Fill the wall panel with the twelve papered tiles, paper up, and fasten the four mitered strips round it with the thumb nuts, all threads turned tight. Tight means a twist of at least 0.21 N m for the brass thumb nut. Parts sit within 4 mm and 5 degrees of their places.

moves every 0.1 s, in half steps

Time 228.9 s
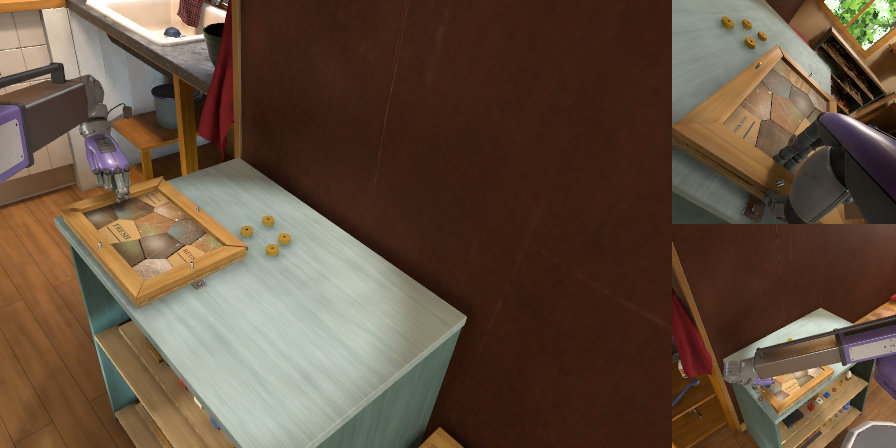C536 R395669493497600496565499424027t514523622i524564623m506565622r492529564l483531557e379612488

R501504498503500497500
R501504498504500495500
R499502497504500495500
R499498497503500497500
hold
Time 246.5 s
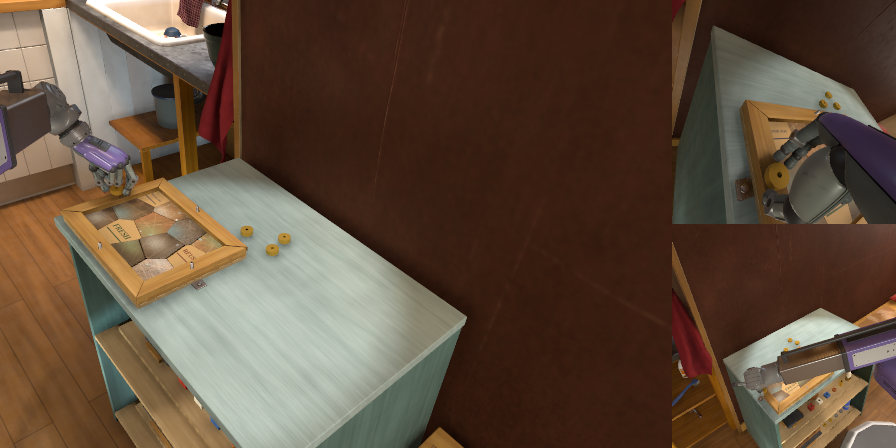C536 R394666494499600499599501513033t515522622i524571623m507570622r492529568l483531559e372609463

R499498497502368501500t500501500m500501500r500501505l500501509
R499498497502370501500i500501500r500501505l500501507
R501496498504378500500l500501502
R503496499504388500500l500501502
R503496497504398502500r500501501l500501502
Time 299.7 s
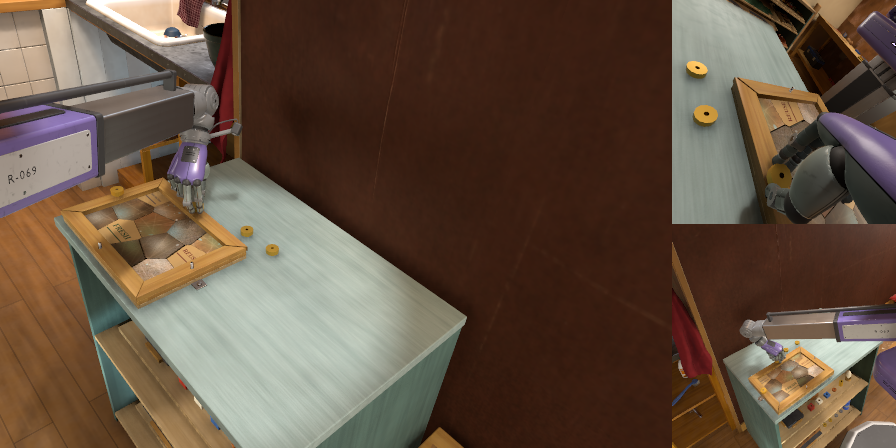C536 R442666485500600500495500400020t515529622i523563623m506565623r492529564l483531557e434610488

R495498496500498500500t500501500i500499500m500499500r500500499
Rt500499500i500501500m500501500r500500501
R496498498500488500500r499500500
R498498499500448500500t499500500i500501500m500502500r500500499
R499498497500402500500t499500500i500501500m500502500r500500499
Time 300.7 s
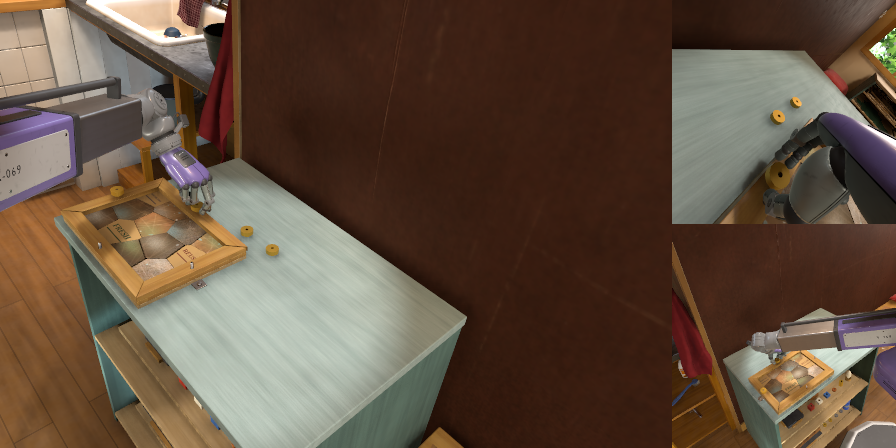C536 R442666485499600500592501460034t515523622i523573623m506571623r492530571l483531562e412609468

R501498498501366498500r500501503l500500503
R501498498503364499500i500499500r500501503l500501502
R499496497503366499500r499501503l500501502
R499496497503380499500r499501503
R499496497503390499500r500501503l500501502
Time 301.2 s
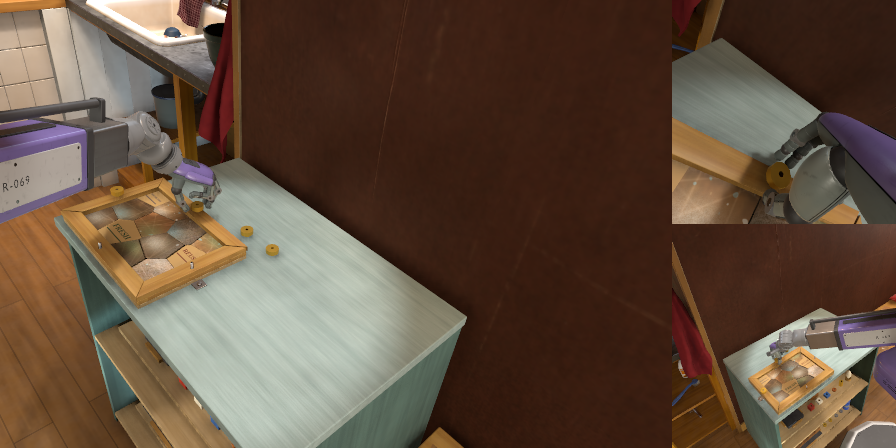C536 R441666485499600498577501564034t515523622i524572623m506571623r491531576l482532567e418608441

R501496498503396499500
R503496499504402500500l501500503
R503496499502404501500
R503498499502400501500l500500502
R500496500502392501500
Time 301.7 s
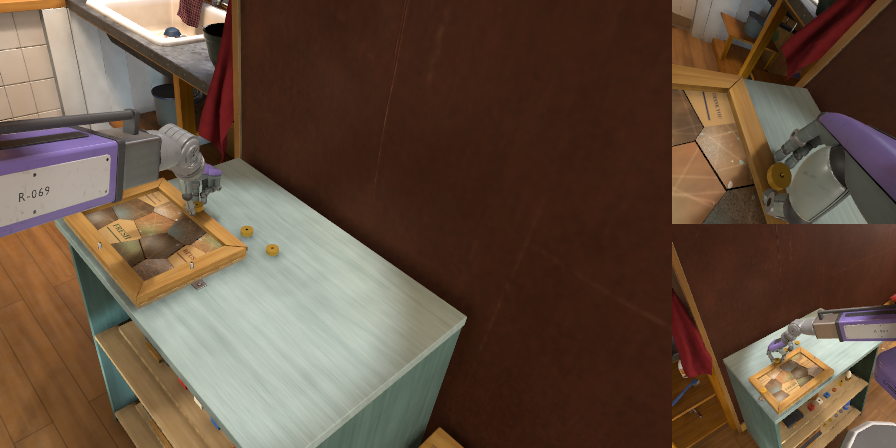C536 R441666484501600498503502600034t515523622i524572623m506571623r492532578l482532570e435608434

R500496500501384503500l500500501
R500496500501376503500
R503498499501370503500
R503498499501368503500
R503498499499366502500
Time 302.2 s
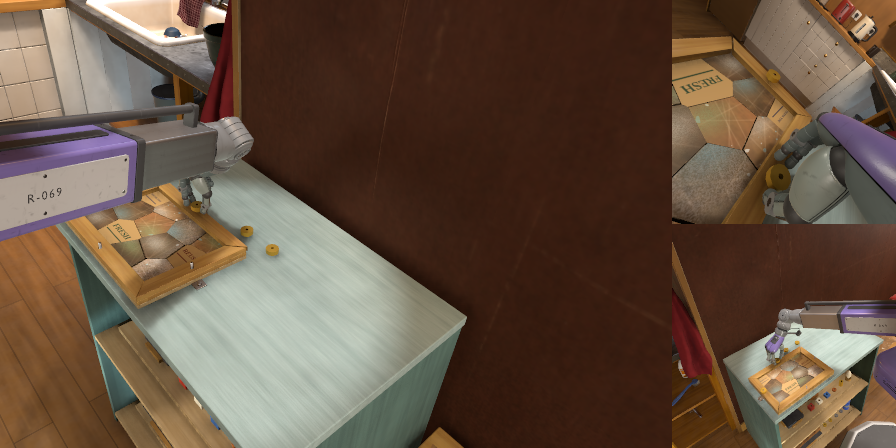C536 R441666485501600500415501553034t515523622i524572623m506571623r492532578l482532570e455609451

R502498496499368502500
R502496496497366501500
R501496498497366501500
R503498499497368501500
R501498498498368499500
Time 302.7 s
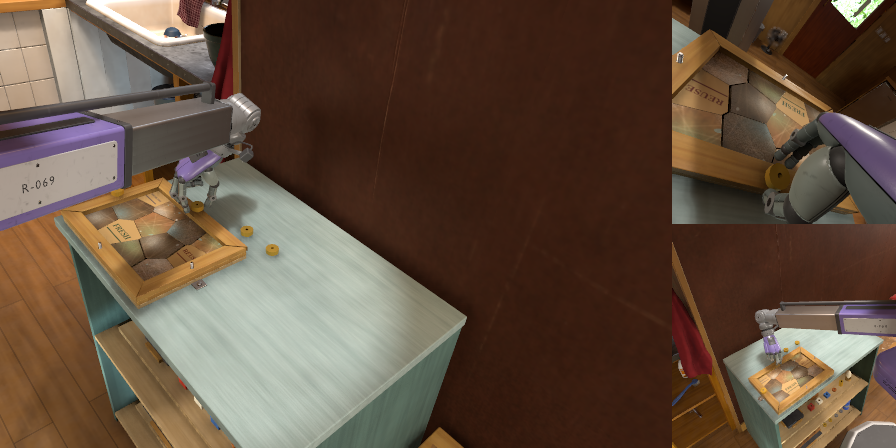C536 R441666484500600501416501446033t515523622i524572623m506571623r492532578l482532570e454610479

R501496498498386499500
R498496499498432499500
hold
hold
hold
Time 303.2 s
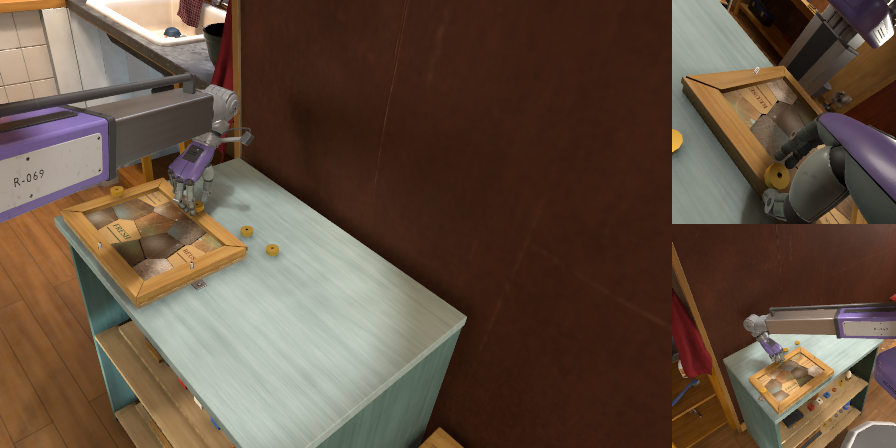C536 R441666484500600500454500411033t515523622i524572623m506571623r492532578l482532570e444610487

Rt500503500i500497500m501497500
Rt500506500i500495500m501495500
R499498497500502500500i500495500m500495500
Rt500505500i500494500m500495500
R501498498500502500500t500500499i500494500m500495500
R501498498500510500500t500500499i500494499m500495500
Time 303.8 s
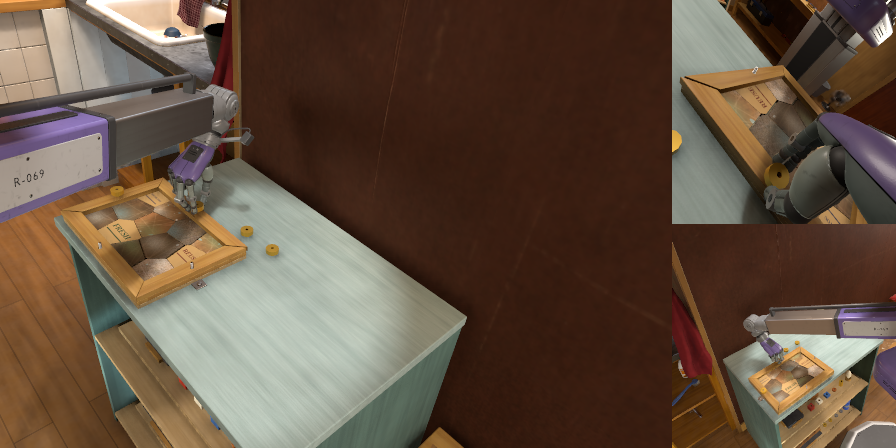C536 R441666484500600500453500412023t515526623i524565623m506565623r492532578l482532570e444610487

R499498497500552500500i500499500m500495500
R499498497500596500500t501507499i500497500m500499499
R501498498500624500500t502512497i499496499m500498498r500499496l501500498
R501498498502630501500t503516496i499493499m499496497l501499496
R501498498502632501500m499494498r500499496l502499496
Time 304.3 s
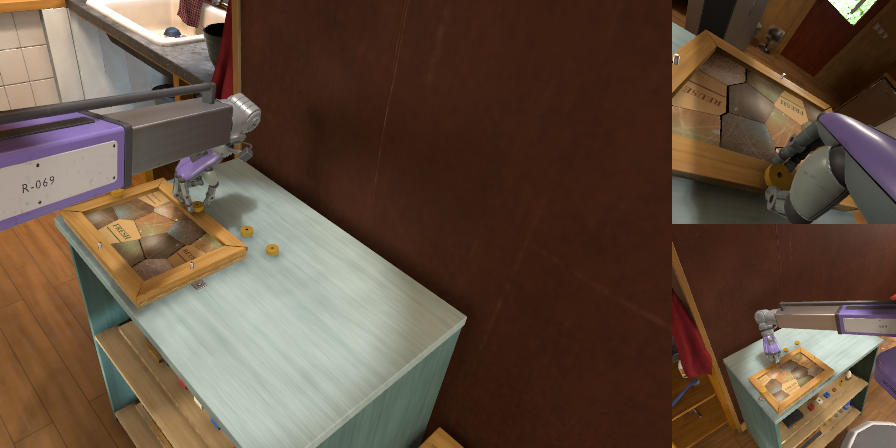C536 R441666485501600499405501468022t514527622i524564623m506564623r492531576l482532568e456610474

R499498497502634501500r500499496l502499496
R499496497502632501500r500499496l502500496
R499496497503632499500m500495498r500499496l501499496
R499498497503632499500r500499496l501499496
R499498497503632499500r500499496l500499496
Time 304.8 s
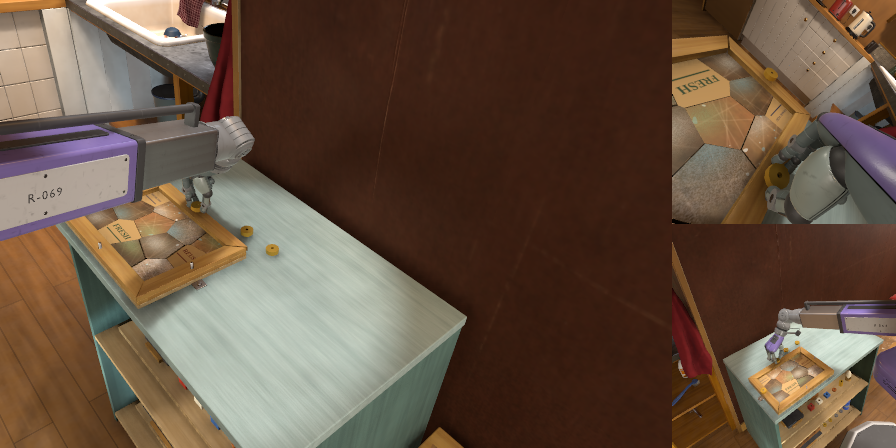C536 R441666485500600498431501572021t514527622i524563623m506563623r492530571l484530562e452609446

R500498496503626499500
R499496497503620499500t504514496r500499496
R499496497503608497500r500499496l501501498
R499496497503602497500
R499496497502596496500m500494498r500500496
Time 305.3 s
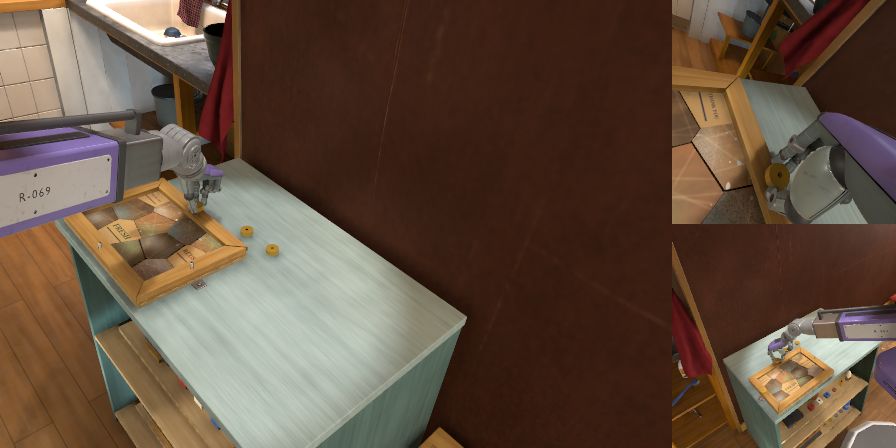C536 R442666485499600499522501598021t514528622i524563623m506564623r492528566l484531558e432608434

R499496497501596498500
R499496497501598498500
R499496497501606498500
R501496498499618497500t505513496i498492498
R500496500500626496500
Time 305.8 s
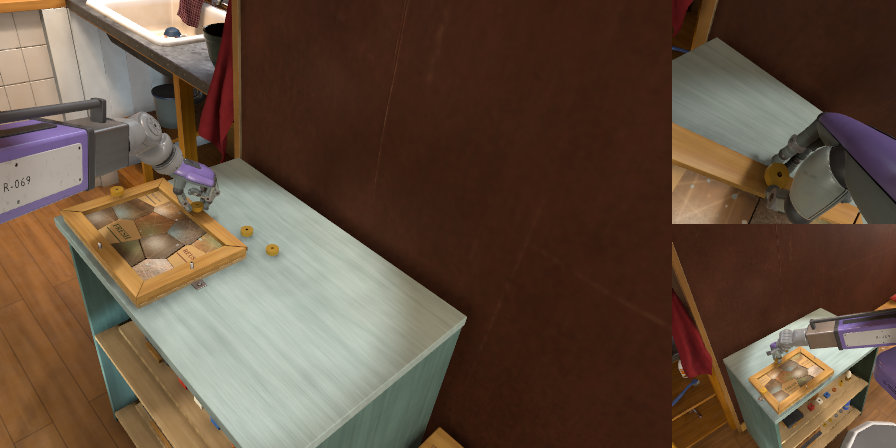C536 R442666484498600500589502545021t515528622i524564623m506564623r492528565l484531557e416608444

R500496500500630496500
R498496499499632497500
R498496499498632499500
R501496498498634499500
R501496498498632499500
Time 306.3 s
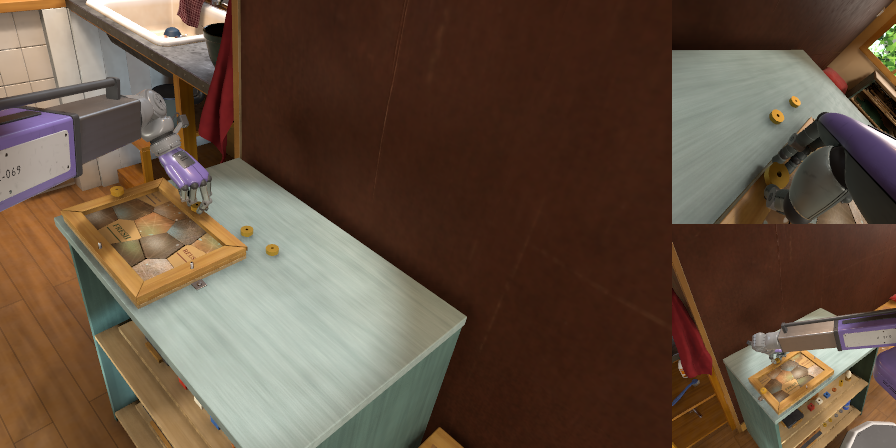C536 R441666484500600501580501440021t516527622i524564623m506563623r492528565l484531557e414609473

R500496500497634501500
R500496500497632501500
R501496498497614501500t502513497
R501496498497566501500
hold
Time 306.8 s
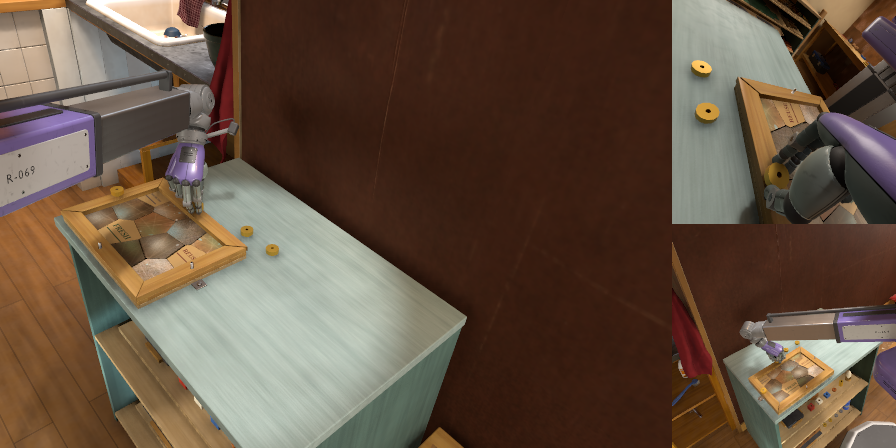C536 R441666484500600500497500400021t515527622i524564623m506563623r492528565l484531557e433610488

R501496498500504500500
hold
hold
Rt502511497i499494499m500496498
R501496498500498500500t501505499i500497500m500498500r500500499
Rt500499500i500500499m500501500r500500501l501500500
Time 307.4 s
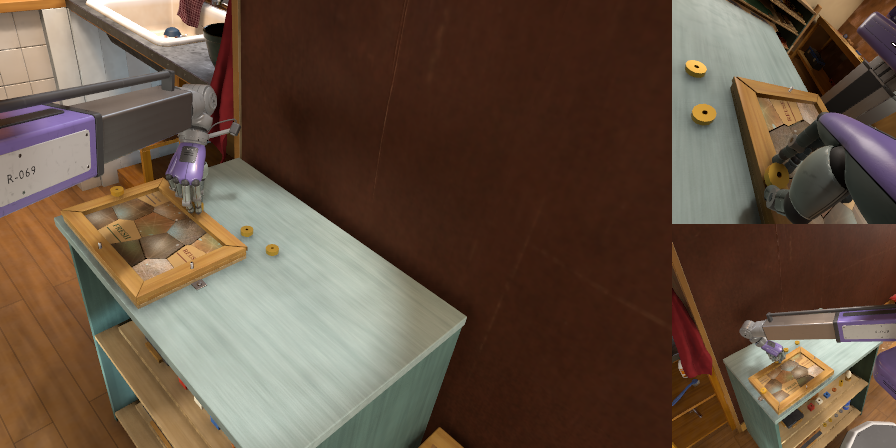C536 R441666484500600500496500400022t515527622i524564623m506564623r493528565l484531557e433610488

R501496498500490500500i500501500r499500500l499500500
R501496498500448500500t500499500i500502500r500500499l499500500
R501496498500402500500m500501500r500500499l500500501
R499496497500376500500t500498500i500503500m500502500l501500500
R501498498500370500500t500496500i500510500m500507500r500500503l501500502
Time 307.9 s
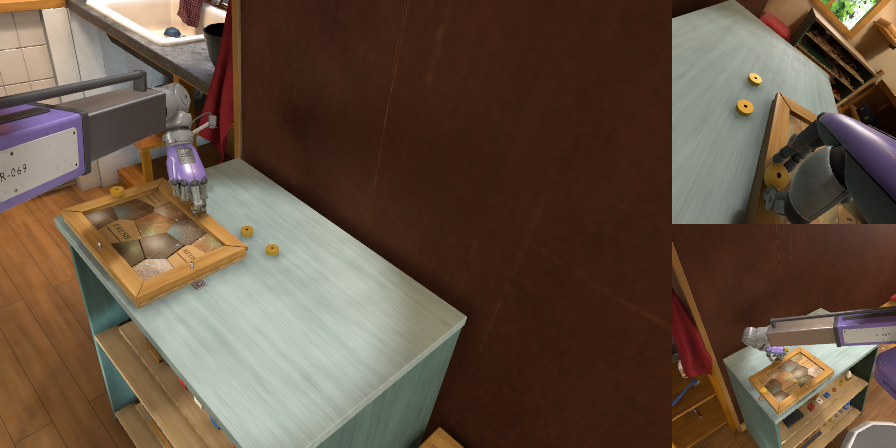C536 R442665484500600500557500418027t515525622i524567623m506566623r493528565l483531557e421609482

R501498498500368500500t500497500i500507500m500507500r500500505l500501505
R500498500501366498500t500499500m500505500r499502509l499500506
R498496499501366498500i500499499l499501509
R499496497501368498500i500498499r499502507l499501507
R499498497502368501500m500499500l500501507
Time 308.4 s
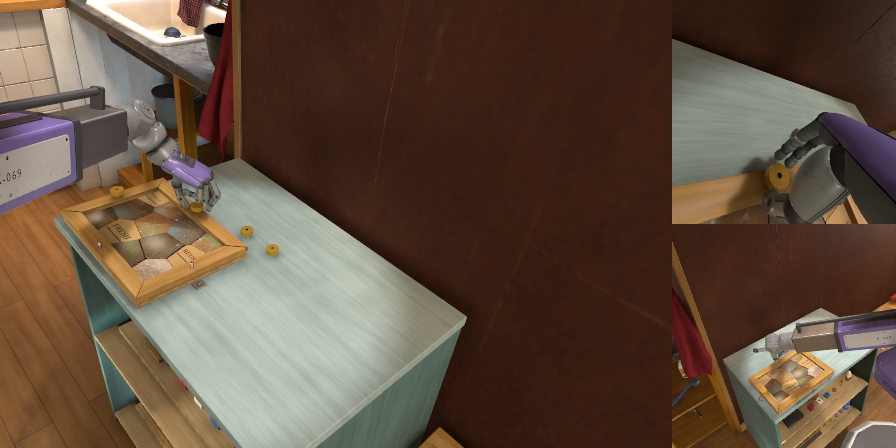C536 R442666485500600499599501517034t515523622i524572623m506572623r492530576l482532567e411608456

R499498497502370501500r500501503l500501502
R499498497502380501500l500501502
R499496497504390500500l500501502
R501496498504398502500
R501496498504404502500
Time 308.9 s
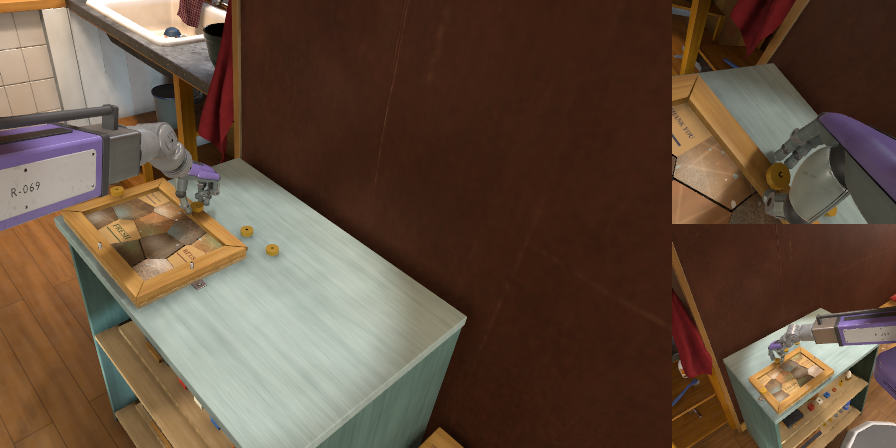C536 R441666485500600498542501591033t515523622i524571623m506571623r492531578l482533570e424608436

R503498499502404501500l500500501
R501498498502402501500
R500498500501392503500
R500496500501384503500
R500496500500376504500
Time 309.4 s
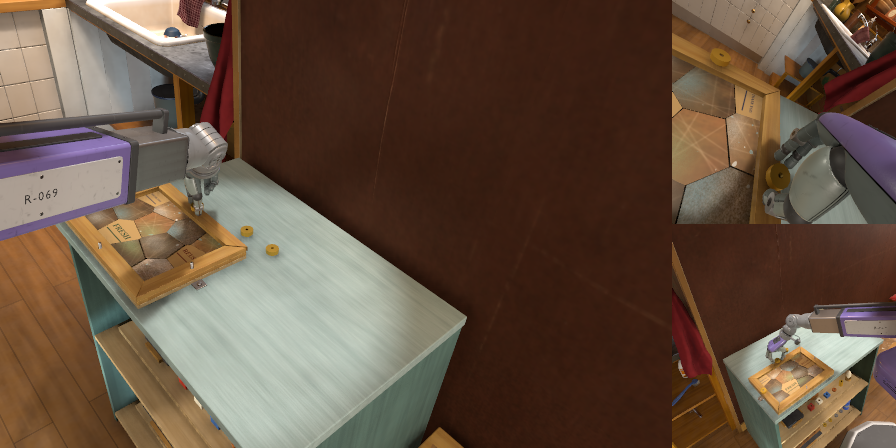C536 R441666485502600499455502589033t515523622i524571623m506571623r492531578l482532570e444608438

R500496500500372504500
R501496498500370504500
R501498498498366504500
R501498498498368504500
R503496499499368502500
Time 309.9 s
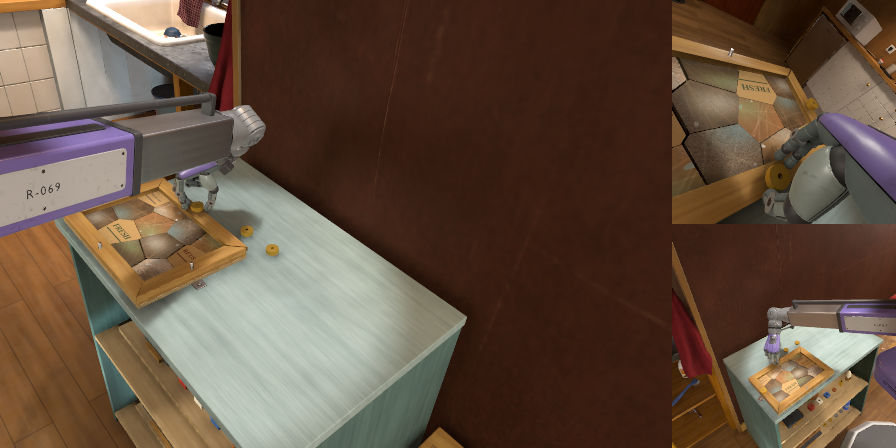C536 R441666484501600501400501500033t515523622i524571623m506571623r492531578l482532570e458609463

R501496498497366501500
R501496498497368501500
R498498499497368501500
R498496499497388501500
R498496499496432500500
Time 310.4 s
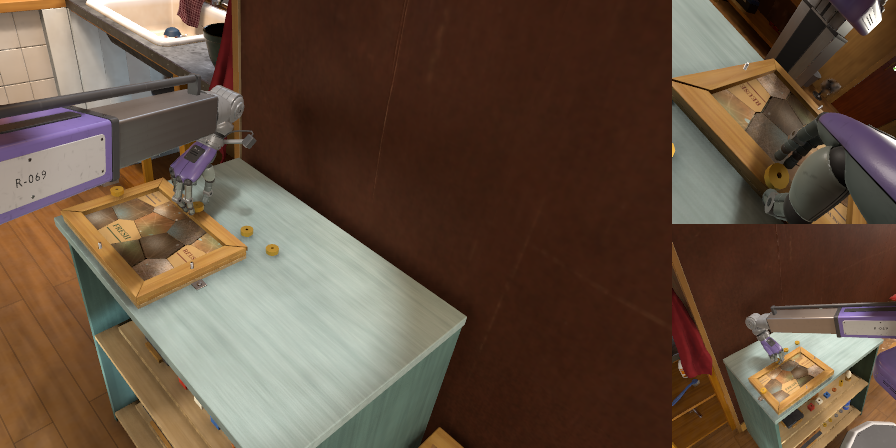C536 R441665484500600501449500414033t515523622i524571623m506571623r492531578l482532570e446610485

hold
hold
hold
R499498497t500504500i500499501m500496500
Rt500506500i500497501m500494500
R499498497503502499500t500506500i500496500
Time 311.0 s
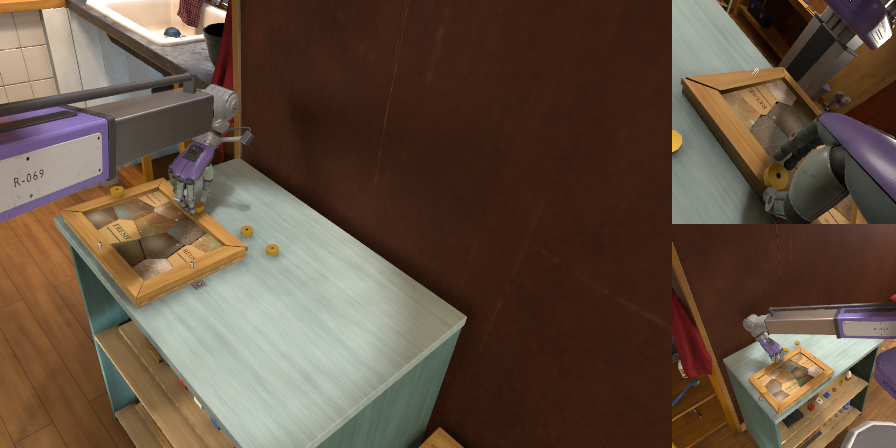C536 R441665484500600499454499411029t515526623i524571624m506568623r492531578l482532570e444610487

Rt500506500i500493500m500494500
R499498497500502500500t500501499i500491499m500494500
R499498497500510500500m500494500
R501498498500552500500t500505499i500498500m500498499
R501498498502596501500t501511497i499497499m500497498r500499498l501500499
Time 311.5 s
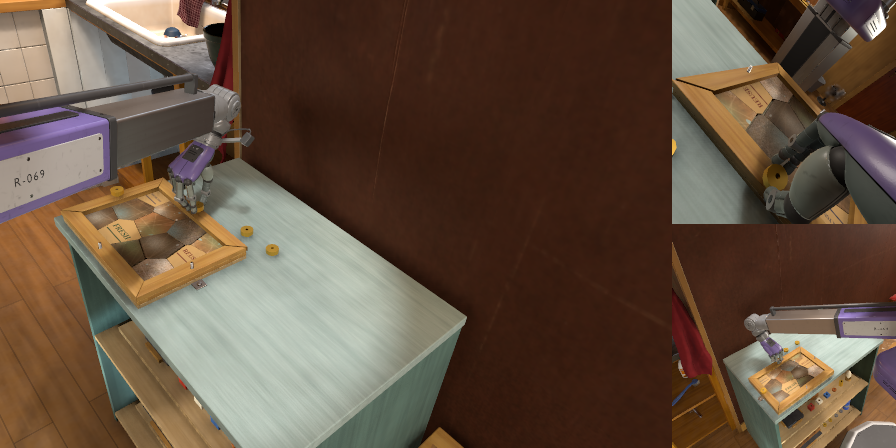C536 R441665484501600500442500419022t514526622i524564623m506562624r492531578l482532570e446610485

R501498498502624501500t502516496i499496499m500496497r500499496l501499496
R501498498500632500500t504516495i499494499m500494497
R499498497500632500500i499494499r500499496l502499496
R499498497502632501500r500499496l502500496
R499496497504634502500m499493498r500499496l501500496
